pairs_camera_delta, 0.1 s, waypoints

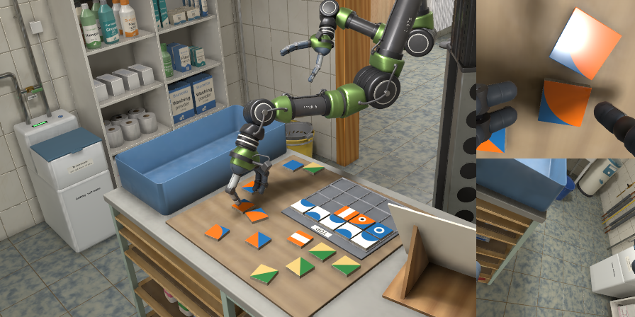R 219 -345 1885, -74 67 -2, -66 -72 24, 126, tips 0 -75 146, 12 74 147, -12 74 147. L 29 104 1414, 10 88 46, -70 39 -60, 62, tips 0 40 139, 12 -39 140, -12 -39 140. Base. Camera 815, -10 -87 -48

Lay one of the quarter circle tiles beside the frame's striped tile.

R: position x=+0 y=+0 z=+0 rotation rx=+0.0 ry=+0.0 rz=+0.1 thumb thumb_x=+0 thumb_y=+0 thumb_z=+0 index index_x=+0 index_y=+0 index_z=+0 middle middle_x=+0 middle_y=+0 middle_z=+0 | L: position x=-13 y=+13 z=+12 rotation rx=+0.9 ry=+3.8 rz=+2.5 grip=+1 thumb thumb_x=+0 thumb_y=+0 thumb_z=+0 index index_x=+0 index_y=+0 index_z=+0 middle middle_x=+0 middle_y=+0 middle_z=+0 | base forward=+0 left=+0 turn_left=-0.1
